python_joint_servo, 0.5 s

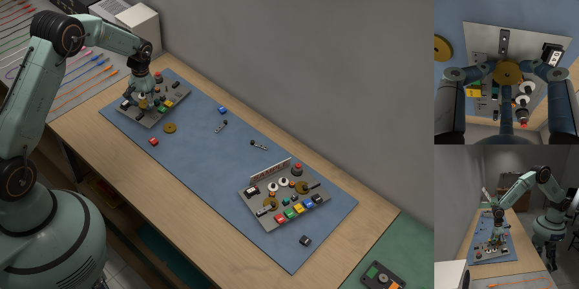R joints 75 46 88 8 45 -68, 137 -550 909, 1 1 -100, 97 -23 1, 42, tips 0 -28 146, 25 15 146, -26 15 147. Torso joints 310. Base. Camera -849 116 2085, 43 -47 -77, -72 -70 2
arm.servo_j([1.314, 0.811, 1.536, 0.142, 0.780, -1.179])
arm.gripper.move(0.042)
arm.move_thumb(0.000, -0.028, 0.146)
arm.move_index(0.025, 0.015, 0.146)
arm.move_middle(-0.026, 0.015, 0.147)
torso.move(0.310)
base.move(0.000, 0.000, 0.000)

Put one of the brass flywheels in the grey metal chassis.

arm.servo_j([1.311, 0.832, 1.537, 0.145, 0.758, -1.181])
arm.gripper.move(0.027)
arm.move_thumb(0.000, -0.014, 0.141)
arm.move_index(0.009, 0.006, 0.138)
arm.move_middle(-0.009, 0.003, 0.139)
